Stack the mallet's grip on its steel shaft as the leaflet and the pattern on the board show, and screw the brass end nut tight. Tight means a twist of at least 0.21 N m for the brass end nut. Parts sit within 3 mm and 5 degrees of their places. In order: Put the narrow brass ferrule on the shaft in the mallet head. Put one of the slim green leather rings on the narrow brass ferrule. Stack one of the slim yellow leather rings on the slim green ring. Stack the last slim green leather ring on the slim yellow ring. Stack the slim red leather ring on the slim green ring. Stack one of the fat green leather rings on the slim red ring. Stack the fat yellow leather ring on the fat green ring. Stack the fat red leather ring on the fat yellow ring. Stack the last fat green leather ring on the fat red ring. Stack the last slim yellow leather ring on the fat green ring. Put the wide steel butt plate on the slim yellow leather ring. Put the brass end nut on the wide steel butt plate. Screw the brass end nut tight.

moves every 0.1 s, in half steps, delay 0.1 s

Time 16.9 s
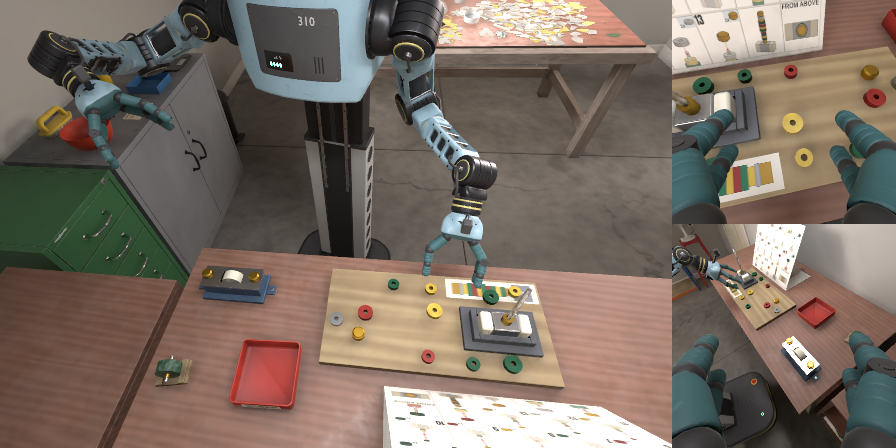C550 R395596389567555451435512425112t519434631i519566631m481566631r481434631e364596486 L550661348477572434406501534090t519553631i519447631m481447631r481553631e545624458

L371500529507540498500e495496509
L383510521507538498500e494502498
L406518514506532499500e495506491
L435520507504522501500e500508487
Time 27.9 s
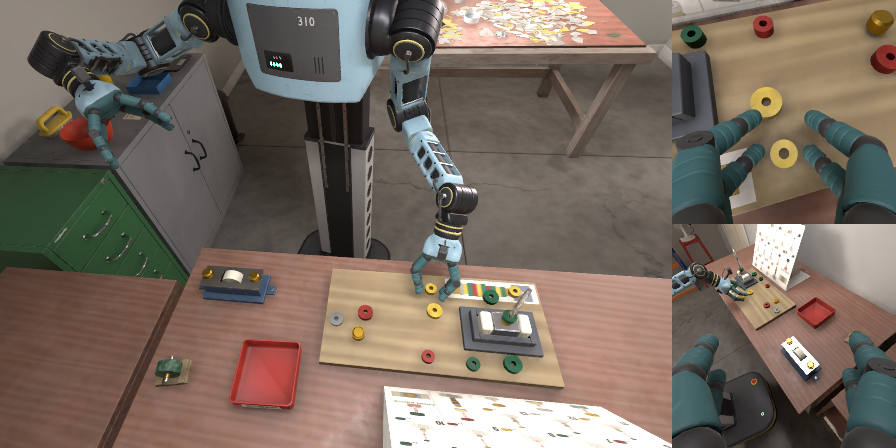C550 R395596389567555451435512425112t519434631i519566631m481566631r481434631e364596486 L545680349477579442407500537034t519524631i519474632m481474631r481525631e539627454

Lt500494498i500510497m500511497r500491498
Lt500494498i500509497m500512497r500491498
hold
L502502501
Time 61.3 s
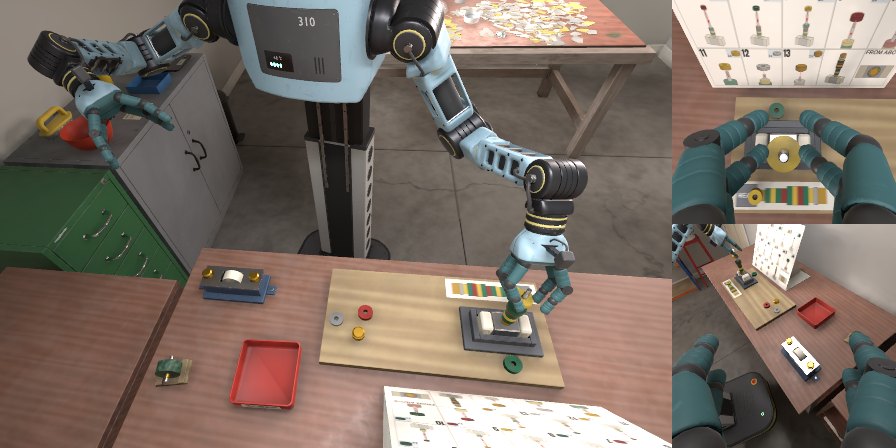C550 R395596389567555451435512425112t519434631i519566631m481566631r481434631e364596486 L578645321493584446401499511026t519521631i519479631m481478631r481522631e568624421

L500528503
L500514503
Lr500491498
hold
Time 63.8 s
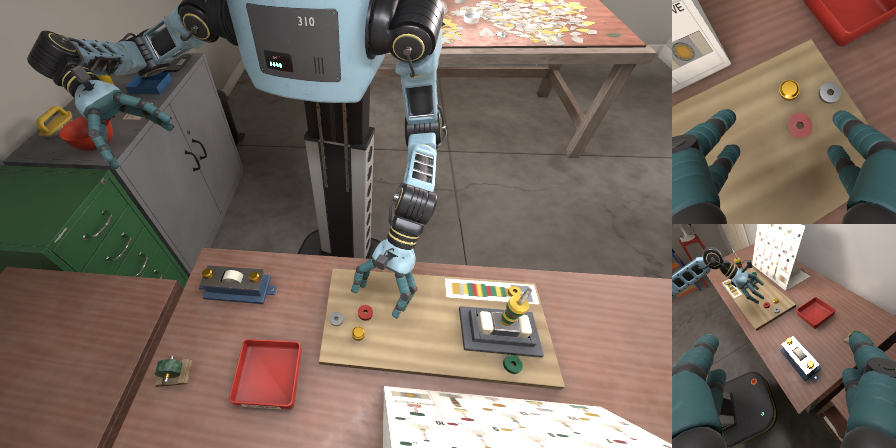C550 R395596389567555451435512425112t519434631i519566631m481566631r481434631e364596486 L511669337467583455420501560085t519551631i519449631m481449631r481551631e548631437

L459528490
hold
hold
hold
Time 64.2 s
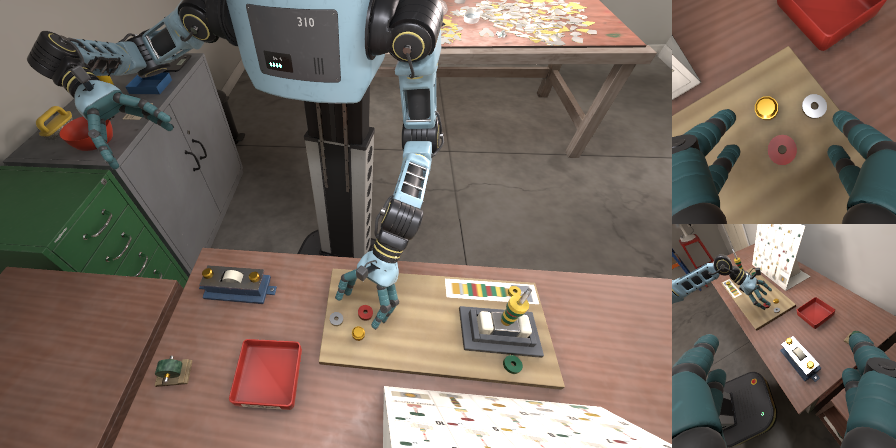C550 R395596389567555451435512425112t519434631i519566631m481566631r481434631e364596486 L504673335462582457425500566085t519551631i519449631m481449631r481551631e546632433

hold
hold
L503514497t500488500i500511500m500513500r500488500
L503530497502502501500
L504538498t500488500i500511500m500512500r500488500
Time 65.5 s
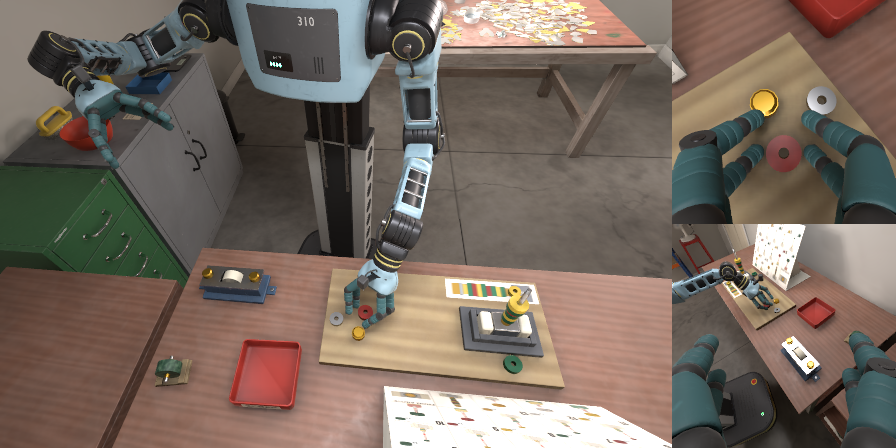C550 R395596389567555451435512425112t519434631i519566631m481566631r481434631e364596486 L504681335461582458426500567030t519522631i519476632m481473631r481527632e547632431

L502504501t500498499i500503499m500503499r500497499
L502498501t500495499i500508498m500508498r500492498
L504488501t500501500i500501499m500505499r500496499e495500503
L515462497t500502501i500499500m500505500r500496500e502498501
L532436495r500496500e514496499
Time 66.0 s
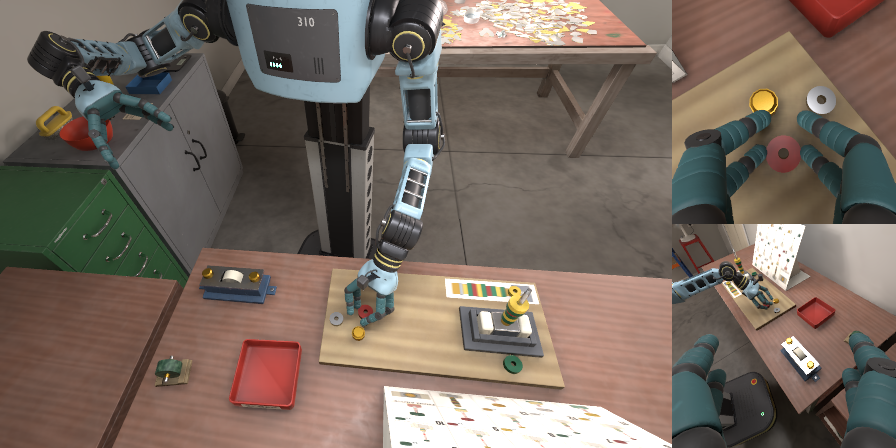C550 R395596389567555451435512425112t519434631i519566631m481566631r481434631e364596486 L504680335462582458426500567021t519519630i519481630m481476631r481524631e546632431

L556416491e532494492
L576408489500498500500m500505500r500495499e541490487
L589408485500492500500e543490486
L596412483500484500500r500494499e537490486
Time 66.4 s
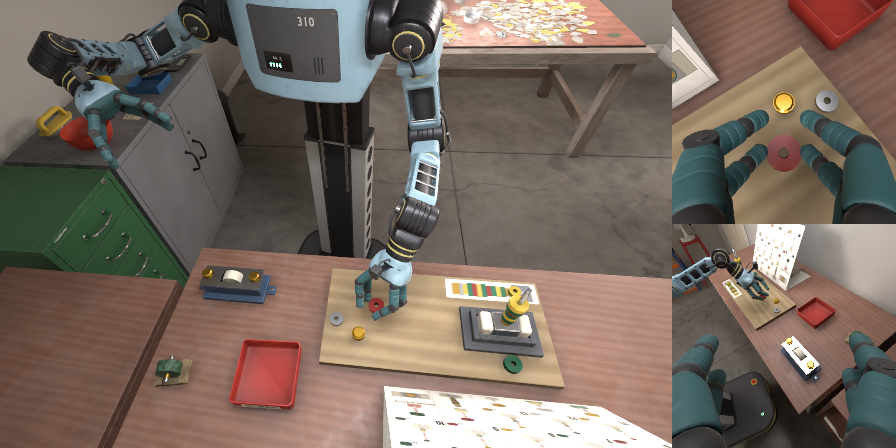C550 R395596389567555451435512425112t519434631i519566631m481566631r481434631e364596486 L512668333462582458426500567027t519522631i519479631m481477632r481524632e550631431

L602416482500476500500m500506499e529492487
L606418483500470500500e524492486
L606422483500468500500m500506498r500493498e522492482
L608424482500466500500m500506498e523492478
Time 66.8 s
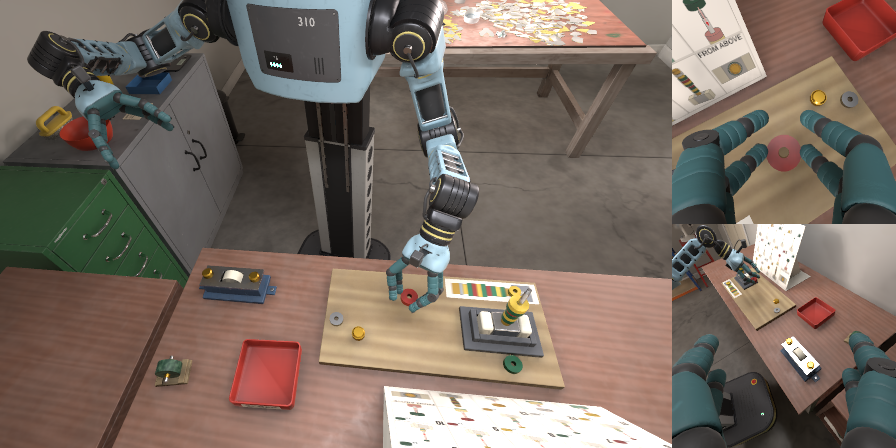C550 R395596389567555451435512425112t519434631i519566631m481566631r481434631e364596486 L528653330467582453418499558027t519522631i519479631m481477632r481524632e556630429

L610428481501466498500m500507498e523490472
L613432481501466498500m500507498r500493498e524490468
L616436481500466497500r500492498e526488467
L619440480498466499500e528486466
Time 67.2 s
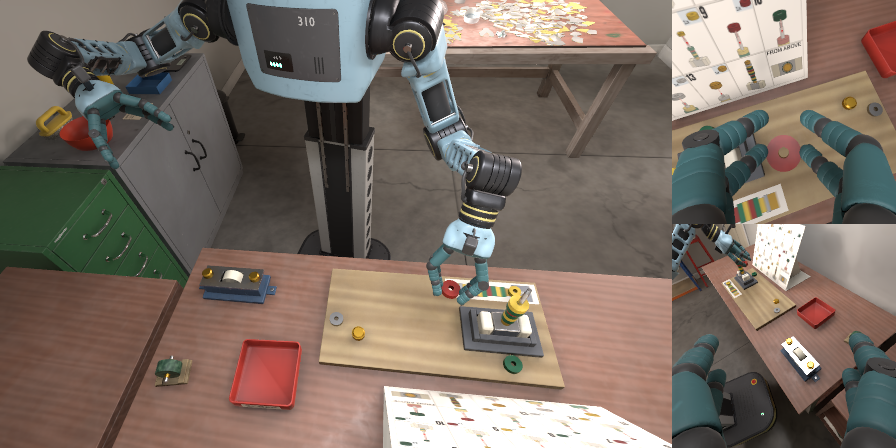C550 R395596389567555451435512425112t519434631i519566631m481566631r481434631e364596486 L547641327476582448409499541027t519522631i519479631m481477632r481523632e560628424

L620450482498466499500m500508498e529484467
L620460482500466500500m500508497e528482469
L605482485501470498500r500491497e522486476
L584498488500476500500m500508497e514490486
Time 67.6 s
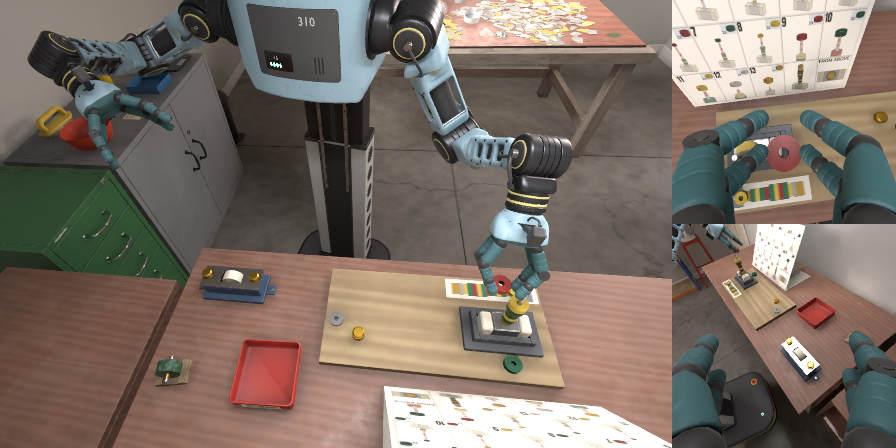C550 R395596389567555451435512425112t519434631i519566631m481566631r481434631e364596486 L570631323488582444402499520027t519522631i519479631m481477631r481523632e566625417

L551506495e507496495
L524504499r500491497
L506500502500498497500m500509498
L502500501r500490498
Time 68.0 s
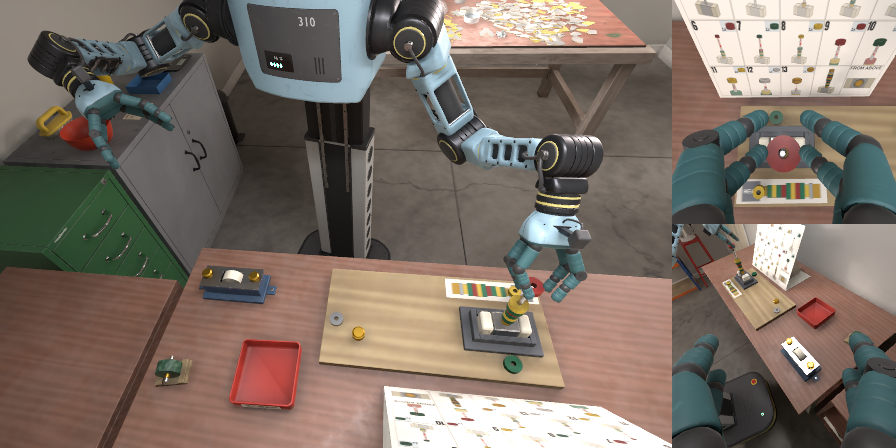C550 R395596389567555451435512425112t519434631i519566631m481566631r481434631e364596486 L578632321492582444401499512027t519522631i519479631m481477631r481523631e567624417

Lm500510498
hold
L502502504r500490497
L501508506497498500500
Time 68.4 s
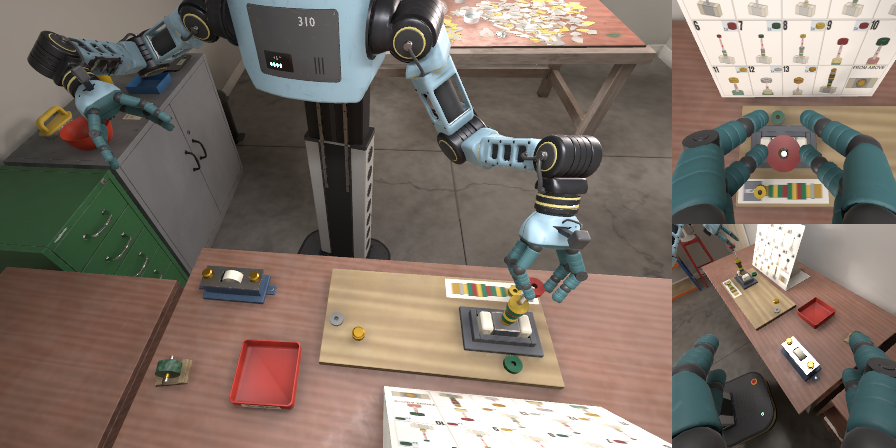C550 R395596389567555451435512425112t519434631i519566631m481566631r481434631e364596486 L579632321493582444401500512027t519522631i519479631m481477631r481523631e567624417

L499514507m500511497r500489497
L501518506
L500522503
L502524501
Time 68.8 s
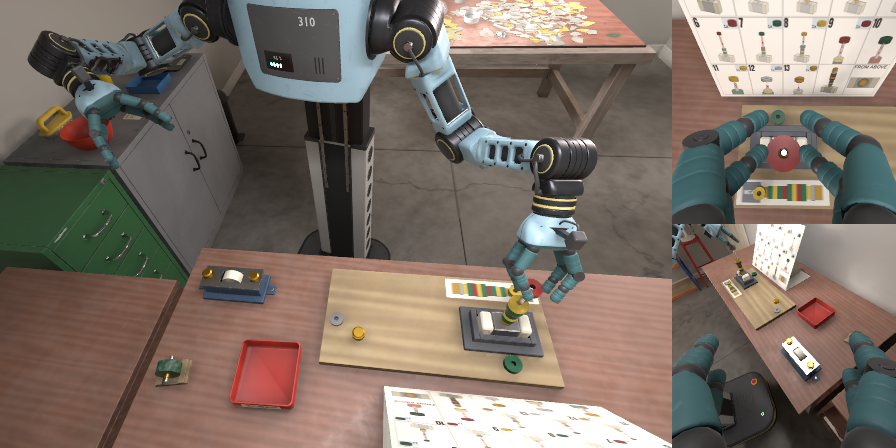C550 R395596389567555451435512425112t519434631i519566631m481566631r481434631e364596486 L579634322494582443401500511027t519522631i519479631m481477631r481523631e566625419

L500532503r500489497
L500546503m500512497e484510513
L500552503r500488496e481510513
L500552503e483510512
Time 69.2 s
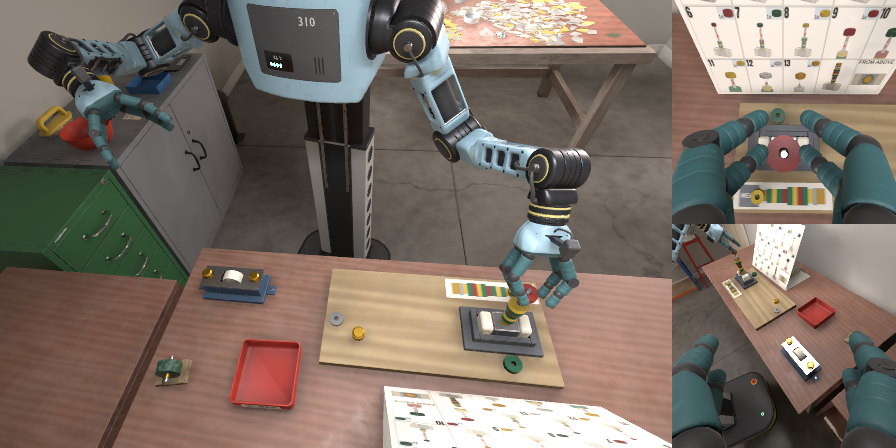C550 R395596389567555451435512425112t519434631i519566631m481566631r481434631e364596486 L579639322494582443401500511027t519522631i519479631m481477631r481523631e564626421

L500538503m500512497
hold
hold
Lm500513496r500487496
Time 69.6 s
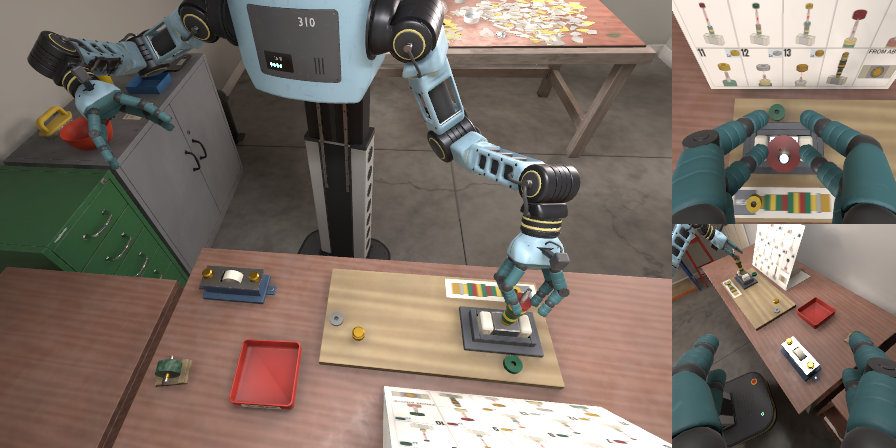C550 R395596389567555451435512425112t519434631i519566631m481566631r481434631e364596486 L579647322494582443401500511027t519522631i519479631m481477631r481522631e562627422

hold
hold
L502498501t500512500i500488500m500501498r500500498
L502496504503500500500t500524500i500476501m500486500r500515500
L504492521508502499500t500527500i500472500m500475500r500525500
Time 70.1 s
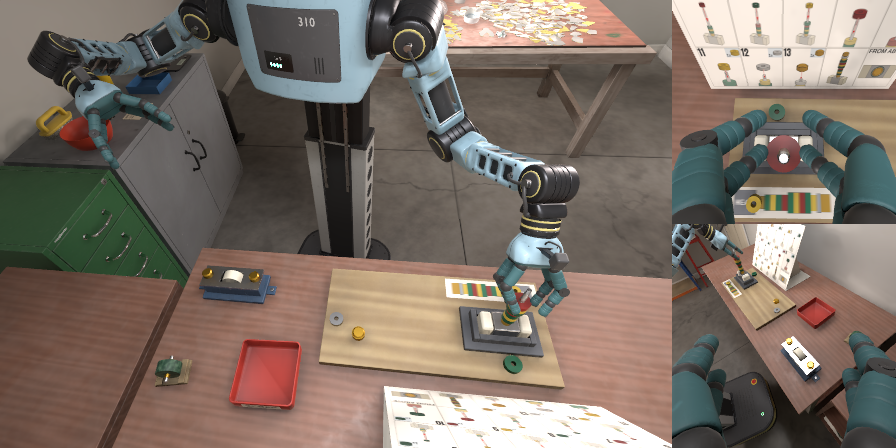C550 R395596389567555451435512425112t519434631i519566631m481566631r481434631e364596486 L578647322494582443401500511037t519528632i519474631m481477631r481524631e562627423

L506488531514506499500m500473500r500526500
L508484506525510497500t500509499
L509486464532514495500m500491499
L505506421536516493500
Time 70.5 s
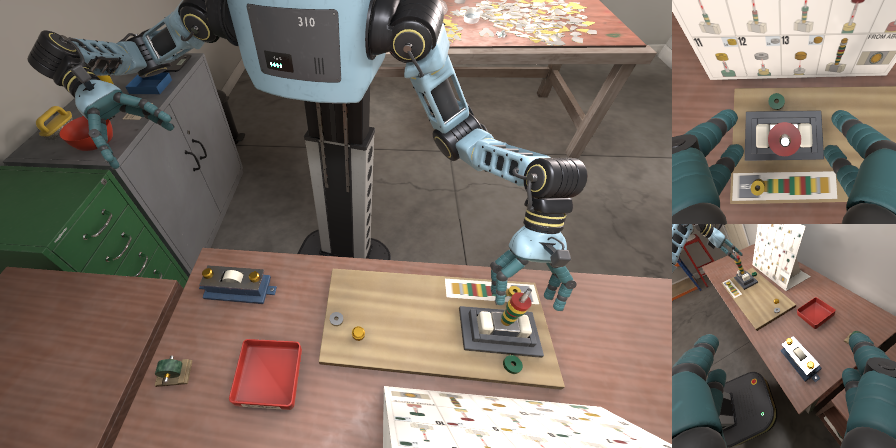C550 R395596389567555450435512425112t519434631i519566631m481566631r481434631e364596486 L579645324493587451401500515084t519551631i519450631m481451631r481549631e565626422

L503534404536516493500m500499500e546430373
L502566409536514493500e521434378
L504586426533514491500e495444388
L502602447525512492500
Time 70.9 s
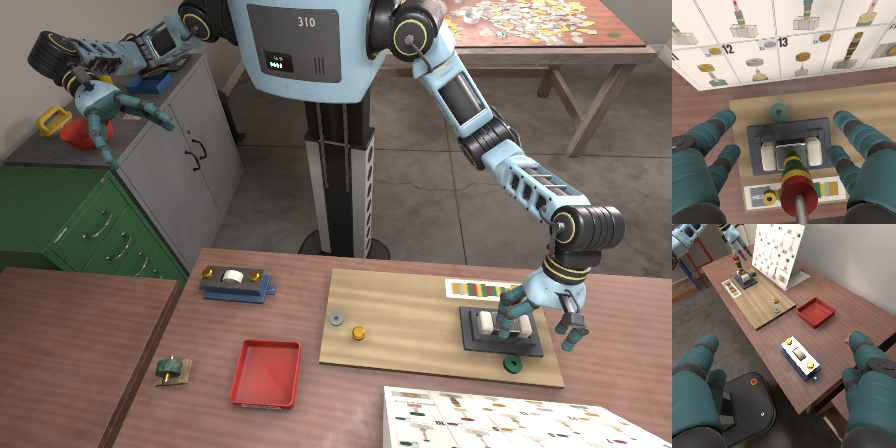C550 R395596389567555450435512425112t519434631i519566631m481566631r481434631e364596486 L579652309492596473403499524086t519551631i519449631m481449631r481551631e573615401

L498608465516508493500e473474432
L498600480509504495500e477484455
L499582492e480494474
L501550498
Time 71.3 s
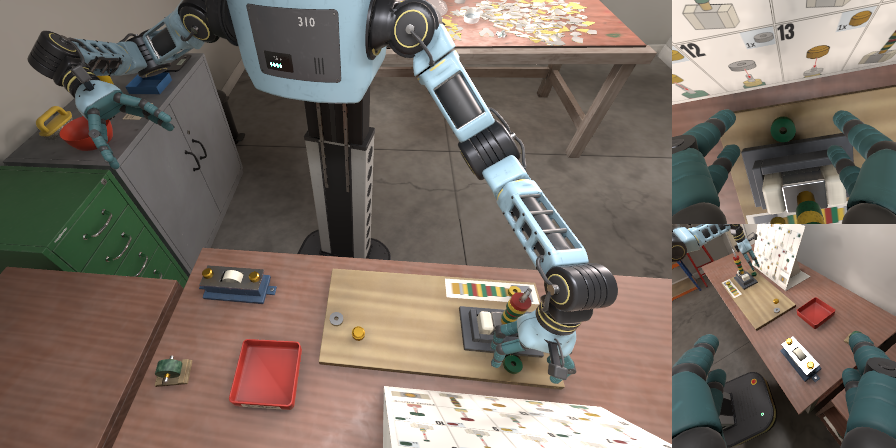C550 R395596389567555450435512425112t519434631i519566631m481566631r481434631e364596486 L579670303495599485404499528086t519551631i519449631m481449631r481551631e569609387

hold
L499508502
hold
hold
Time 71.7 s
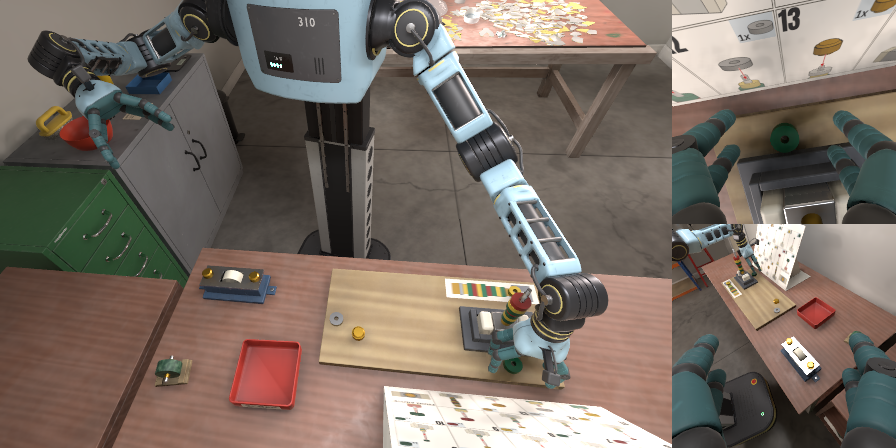C550 R395596389567555451435512425112t519434631i519566631m481566631r481434631e364596486 L580675302495599484404500528086t519551631i519449631m481449631r481551631e567609385

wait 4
L499498502
hold
hold
L499514504497500500500t500488500i500512500m500513500r500487500
L499528504
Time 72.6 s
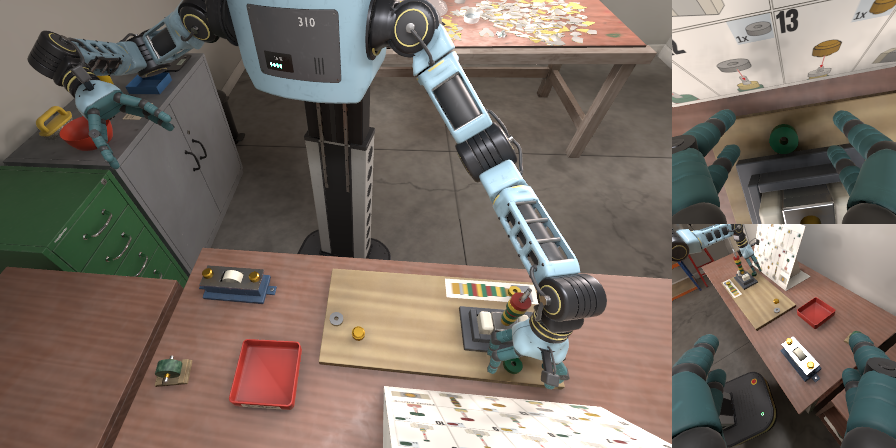C550 R395596389567555451435512425112t519434631i519566631m481566631r481434631e364596486 L579675302495599484404500529085t519551631i519449631m481449631r481551631e567610385

L499536504t500488500i500512500m500512500r500487500
L499532504t500488500i500512500m500512500r500488500
L500524503t500488500i500512500m500512500r500488500
L500516503t500488500i500512500m500512500r500488500
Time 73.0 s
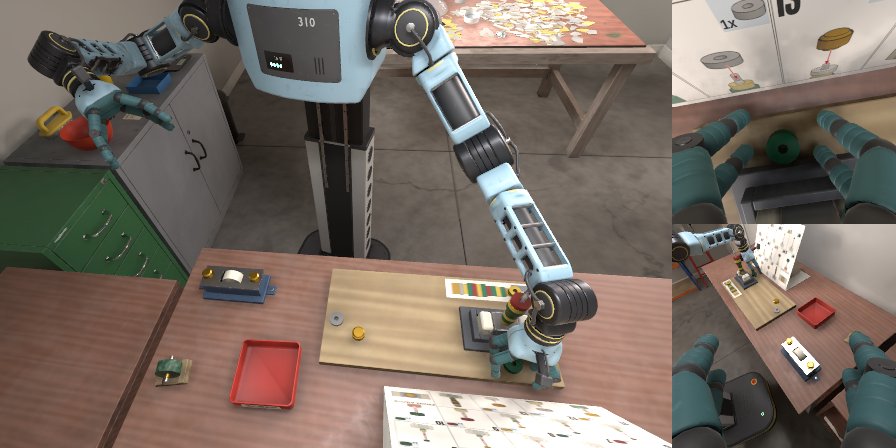C550 R395596389567555451435512425112t519434631i519566631m481566631r481434631e364596486 L579681303495598483404500528054t519535631i519464631m481464631r481535631e566610385

L499510502t500489500i500512500m500512500r500488500
L499504502t500497499i500505499m500504499r500496499
Lt500494498i500509498m500510498r500491498
Lt500494499i500508498m500510498r500491498
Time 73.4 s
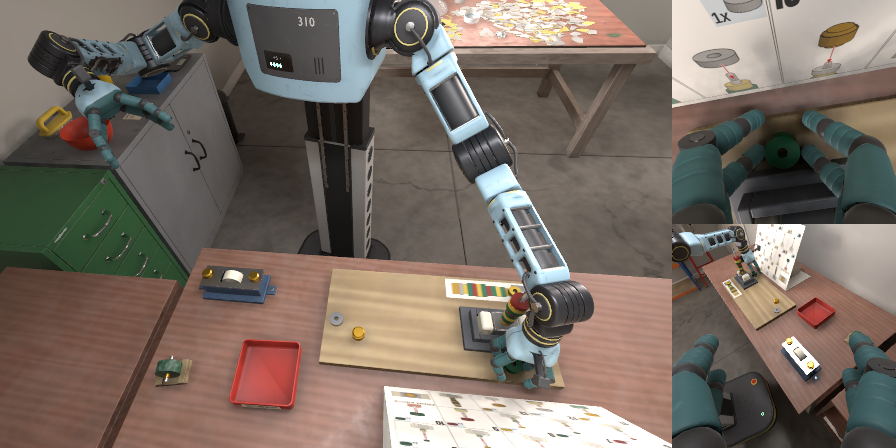C550 R395596389567555451435512425112t519434631i519566631m481566631r481434631e364596486 L579682303495598483404500529032t519524631i519475631m481474631r481525631e565610385

hold
L500500503t500497500
L500494503
L500482503t500503501i500496502m500501501r500499501
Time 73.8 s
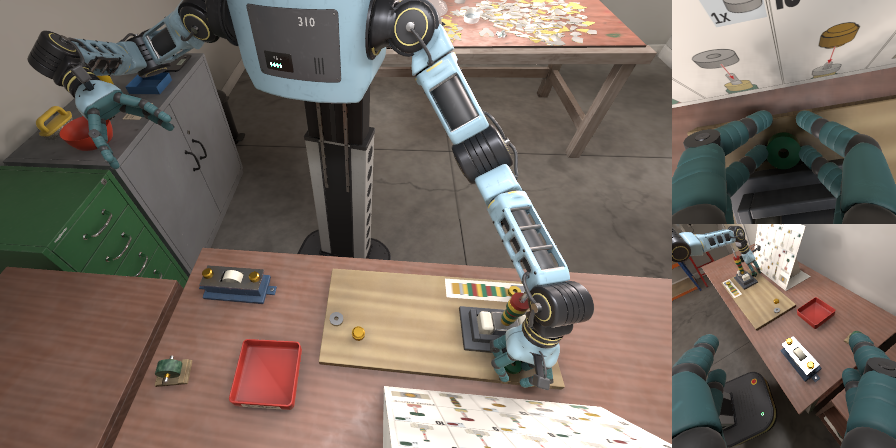C550 R395596389567555451435512425112t519434631i519566631m481566631r481434631e364596486 L579682303495598483404500529019t519518630i519482629m481477630r481522630e565610384

L503458503
L509434505t500503501m500502501
L521410506e527490514
L529394508m500503500r500497500
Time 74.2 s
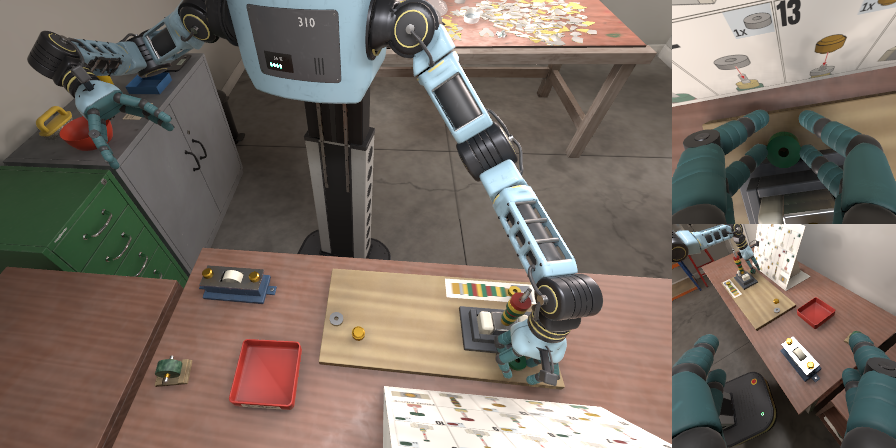C550 R395596389567555451435512425112t519434631i519566631m481566631r481434631e364596486 L580675303495598483404500528026t519521631i519479631m481477632r481523631e568610386

L544386510502494501500m500503499
L550386512502490501500
L549386516502488501500m500504499r500496500e535470508
L539388521500488500500e531474510
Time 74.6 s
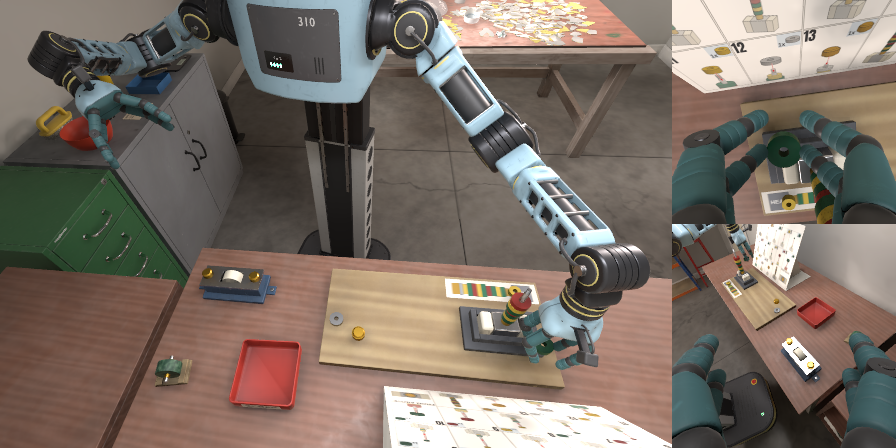C550 R395596389567555451435512425112t519434631i519566631m481566631r481434631e364596486 L588654304496598483403500524026t519521631i519478631m481477632r481523632e576605389

L512388530500488500500m500504499r500496499
L484394539500486500500e534480528
L453416552502486501500r500495499e537486540
L434442562502488501500m500505499r500495499e541486551
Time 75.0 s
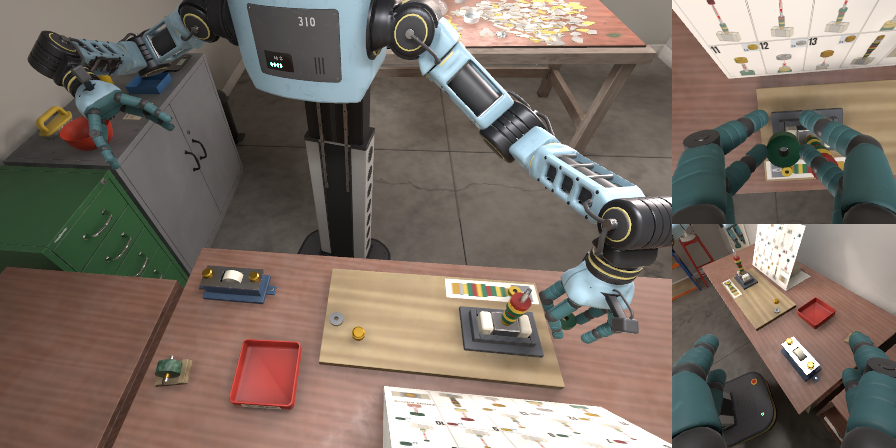C550 R395596389567555451435512425112t519434631i519566631m481566631r481434631e364596486 L587636310498598481401501517027t519521631i519478631m481477632r481523632e582602394

L437472565502490501500m500505498r500495498e536492555
L454492560503492503500e525500549
L476500542r500495498
L490502522
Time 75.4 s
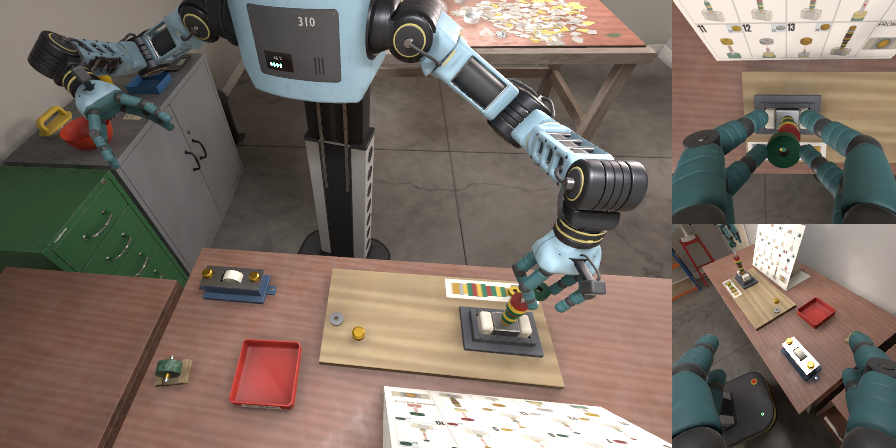C550 R395596389567555451435512425112t519434631i519566631m481566631r481434631e364596486 L579633319499598482401501512027t519521631i519478631m481477631r481523631e586602401

Lm500506499
Lr500494499
hold
hold
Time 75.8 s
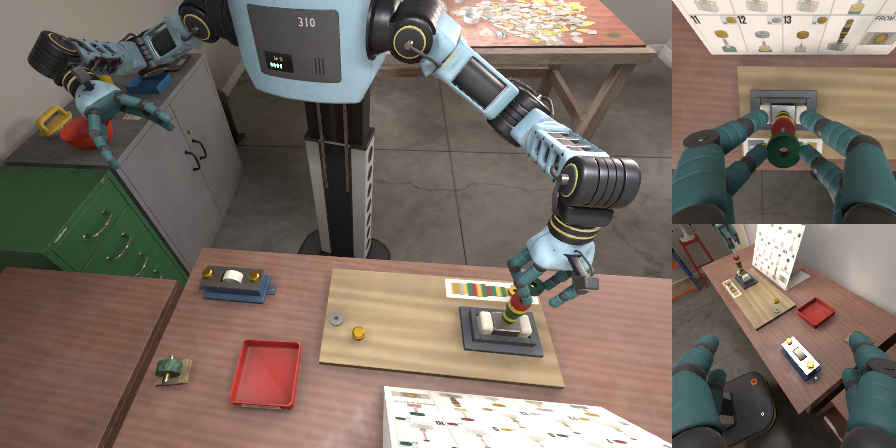C550 R395596389567555451435512425112t519434631i519566631m481566631r481434631e364596486 L578633321498598483401500511027t519521631i519478631m481477631r481523631e586602403

L502504504r500494498
L502512504m500507498
L500518503
L500520503r500493498
L500522503
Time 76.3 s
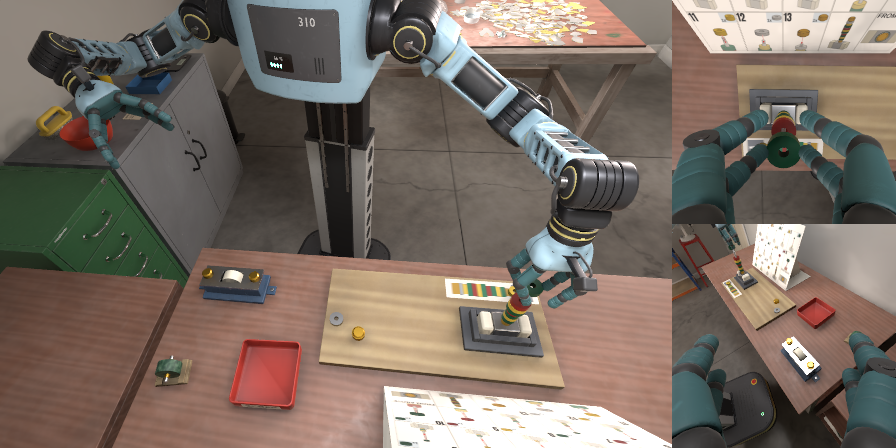C550 R395596389567555451435512425112t519434631i519566631m481566631r481434631e364596486 L578635321498598483401500511027t519521631i519478631m481478631r481522631e586603403

L500526503m500507498
L499532504
L499538502
L500538503
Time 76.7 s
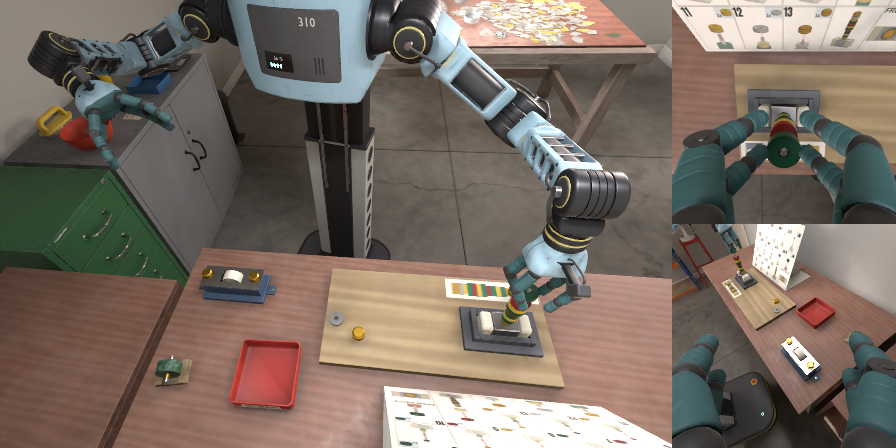C550 R395596389567555451435512425112t519434631i519566631m481566631r481434631e364596486 L578639321498598483401500511027t519521631i519478631m481478631r481522631e586604404

L500532503m500508498r500492498
L500520503
hold
hold
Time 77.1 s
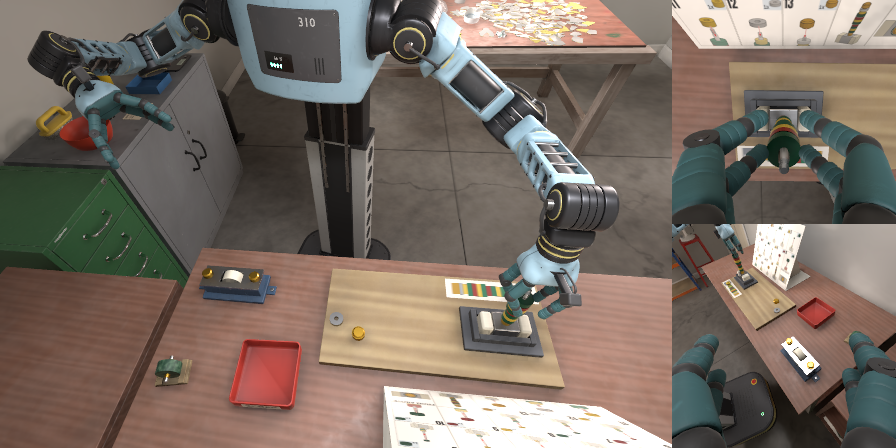C550 R395596389567555451435512425112t519434631i519566631m481566631r481434631e364596486 L578645321498598483401500511027t519521631i519478631m481478631r481522631e585605406

hold
L500496503t500506500i500494500m500502499r500498499
L499494507498500499500t500518500i500482500m500488500r500512500
L504496527493498499500t500525500i500475500m500476500r500524500e498516532
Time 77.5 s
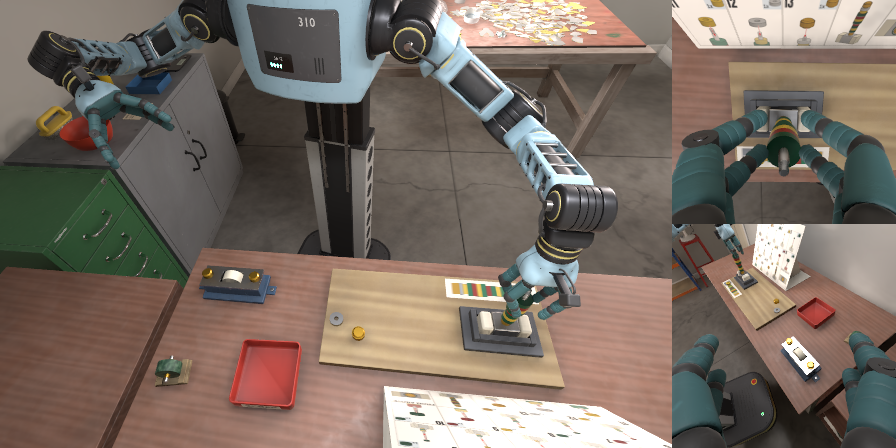C550 R395596389567555451435512425112t519434631i519566631m481566631r481434631e364596486 L578645321498598483401500511032t519524631i519476631m481477631r481523631e585605406

L510500552487494500500m500475499r500525499e494530567
L524516581479488501500i500488499m500483499r500517499e485544611
L540534600473482501500m500493500r500507500e471548644
L554558598469478500500m500498500e455546651
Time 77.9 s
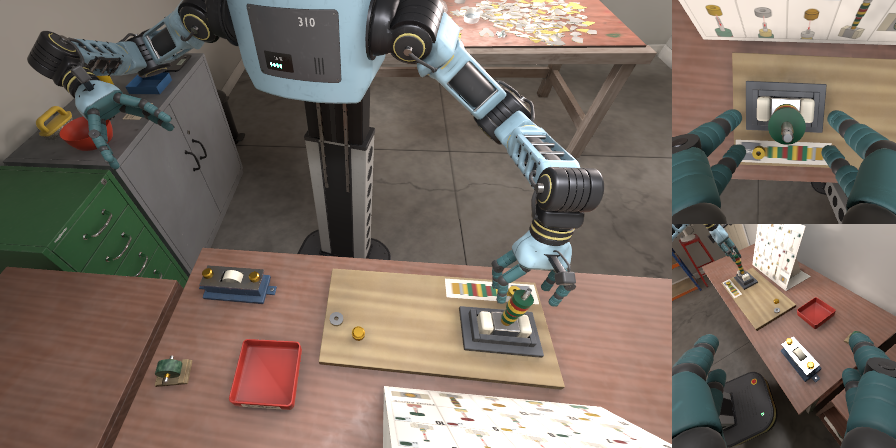C550 R395596389567555451435512425112t519434631i519566631m481566631r481434631e364596486 L580647329498597474400500507076t519547631i519454631m481454631r481546631e584609415

L562580586467478499500e442538638
L562598563468478498500e435532612
L557606547470478496500e434528585
L546598529473482496500e442526556
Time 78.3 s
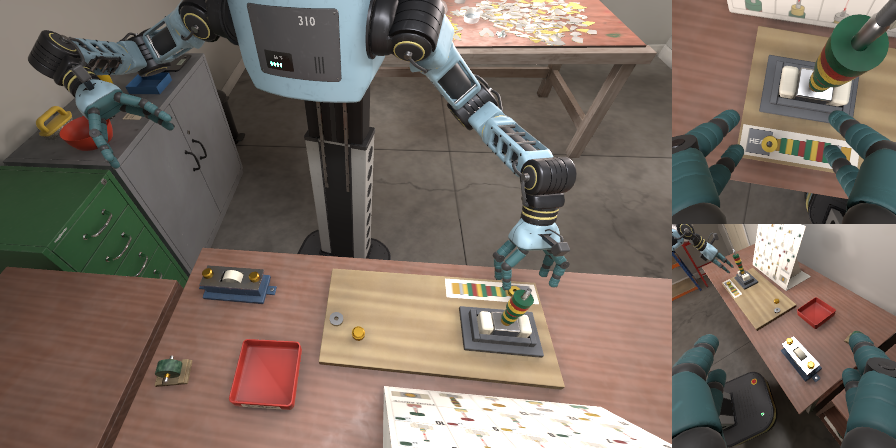C550 R395596389567555451435512425112t519434631i519566631m481566631r481434631e364596486 L592662343503589454400500493078t519547631i519453631m481453631r481547631e573618443

L529582518478486495500
L515550510487490497500
L506524505
L502508501497498500500
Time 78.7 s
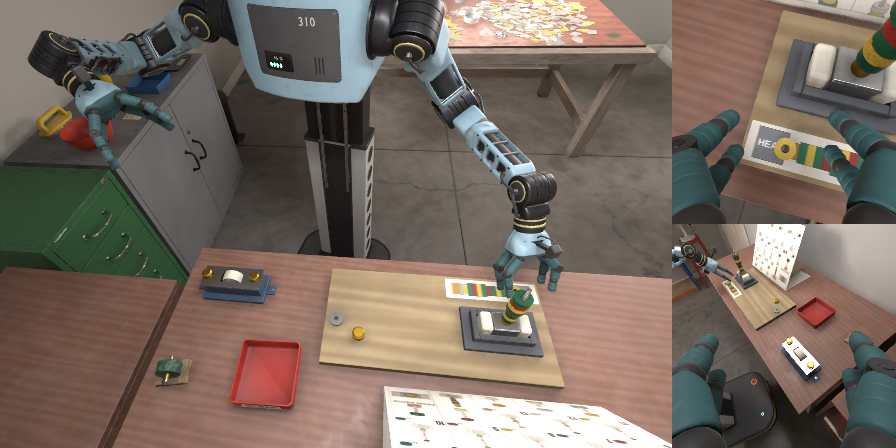C550 R395596389567555451435512425112t519434631i519566631m481566631r481434631e364596486 L596673345508584447401500486078t519547631i519453631m481453631r481547631e568620447

hold
hold
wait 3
L501498498
hold
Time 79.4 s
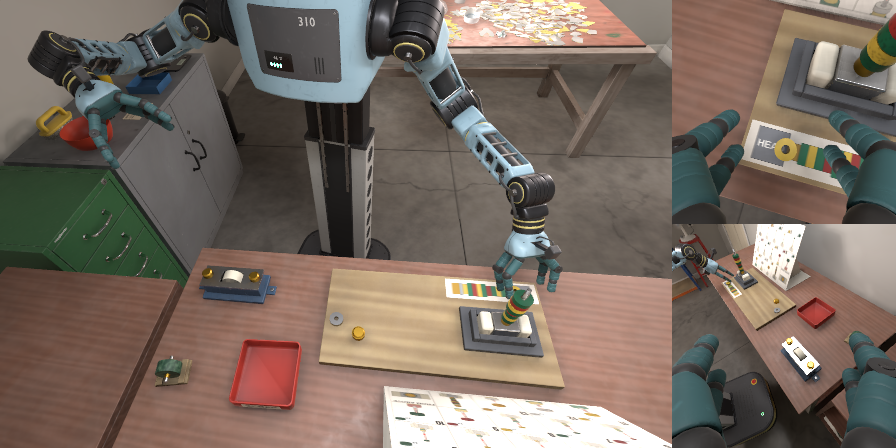C550 R395596389567555451435512425112t519434631i519566631m481566631r481434631e364596486 L596673345508584446401500486078t519547631i519453631m481453631r481547631e567621447

hold
hold
L499516502t500494500i500507500m500506500r500495500
L496532502t500488500i500513500m500512500r500489500
L496540502t500488500m500512500r500489500
